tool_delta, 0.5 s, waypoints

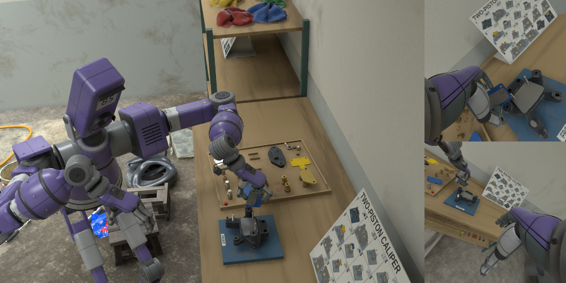R -298 925 1004, 0 100 0, 99 0 -14, 96, tips 15 -12 123, 21 106 124, 4 106 125, -13 107 122. L 63 1074 1240, -1 100 -2, -97 0 26, 29, tips 17 -17 108, 16 -77 108, 7 -45 63, -10 -43 56. Base. Camera 2014, -4 55 83, 100 7 0

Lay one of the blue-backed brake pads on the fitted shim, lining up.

R499500500500500500500 L570506502500500465485t500489497i501510497m500500501r500500501 B500500500
